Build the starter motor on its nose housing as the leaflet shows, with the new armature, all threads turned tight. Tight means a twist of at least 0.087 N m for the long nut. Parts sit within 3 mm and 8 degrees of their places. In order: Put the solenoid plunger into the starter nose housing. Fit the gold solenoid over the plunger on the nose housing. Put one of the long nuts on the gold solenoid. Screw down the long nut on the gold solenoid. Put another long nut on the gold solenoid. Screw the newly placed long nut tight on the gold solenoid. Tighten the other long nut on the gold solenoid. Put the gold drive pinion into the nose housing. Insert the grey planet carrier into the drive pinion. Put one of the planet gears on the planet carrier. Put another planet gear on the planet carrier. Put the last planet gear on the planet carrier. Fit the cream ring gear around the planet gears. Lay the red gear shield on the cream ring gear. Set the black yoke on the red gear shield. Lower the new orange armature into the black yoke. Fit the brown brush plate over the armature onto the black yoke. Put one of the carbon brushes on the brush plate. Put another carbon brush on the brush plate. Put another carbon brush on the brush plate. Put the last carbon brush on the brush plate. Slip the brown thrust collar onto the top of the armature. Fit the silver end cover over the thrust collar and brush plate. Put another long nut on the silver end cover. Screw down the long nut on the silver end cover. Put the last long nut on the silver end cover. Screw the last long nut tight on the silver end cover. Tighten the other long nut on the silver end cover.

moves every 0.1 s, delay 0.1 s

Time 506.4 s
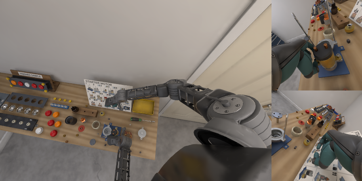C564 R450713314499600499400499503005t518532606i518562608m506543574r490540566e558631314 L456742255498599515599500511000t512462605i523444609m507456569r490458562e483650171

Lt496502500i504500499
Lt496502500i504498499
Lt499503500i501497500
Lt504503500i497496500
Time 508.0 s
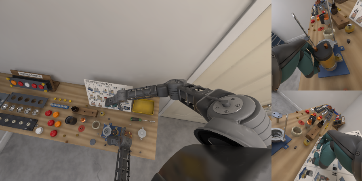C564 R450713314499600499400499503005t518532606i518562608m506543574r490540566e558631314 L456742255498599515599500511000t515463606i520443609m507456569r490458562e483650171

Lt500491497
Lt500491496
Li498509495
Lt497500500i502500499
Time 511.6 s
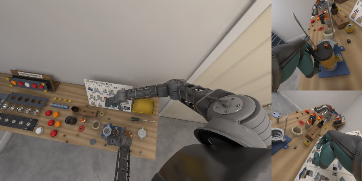C564 R450714314499600499400499503005t518532606i518562608m506543574r490540566e558631314 L456742255498599515599500511000t517464605i519443608m507456569r490458562e483650171

Li502509496
Lt499492497
Lt499491497
hold
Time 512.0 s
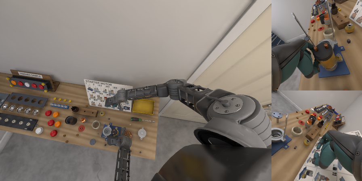C564 R450714314499600499400499503005t518532606i518562608m506543574r490540566e558631314 L456742255498599515599500511000t514463606i523444609m507456569r490458562e483650171

Li499509495
Lt497499500i502503499
Lt496501500i503501499
Lt495502500i504498499
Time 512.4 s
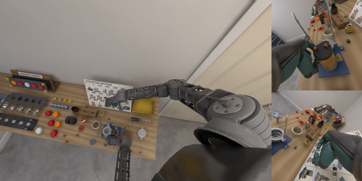C564 R450714314499600499400499503005t518532606i518562608m506543574r490540566e558631314 L456742255498599515599500511000t511463606i525445609m507456569r490458562e483650171

Lt498502499i502497499
Lt503503500i498496500
Lt507503500i493496500
Lt509503500i491497500
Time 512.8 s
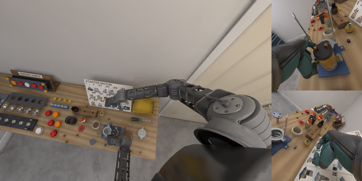C564 R450713314499600499400499503005t518532606i518562608m506543574r490540566e558631314 L456742255498599515599500511002t512466605i524440608m507456569r490458562e483650171

Lt507501500i494499500
Lt504497499i498504499
Lt501493498i501509498
Lt500491497i501510497
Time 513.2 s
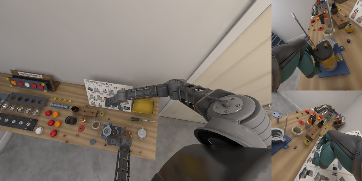C564 R450713314499600499400499503005t518532606i518562608m506543574r490540566e558631314 L456742255498599515599500511001t519465605i519442608m507456569r490458562e483650171

Lt499492498i502509497
Lt499492497i502509496
Lt499492497
Lt499492496
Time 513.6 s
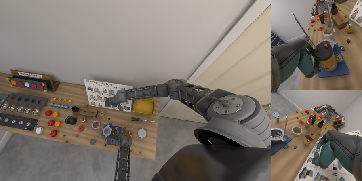C564 R450714314499600499400499503005t518532606i518562608m506543574r490540566e558631314 L456742255498599515599500511000t516464606i519443609m507456569r490458562e483650171

Li502509495
Lt499491496
hold
Lt499491497i499510495
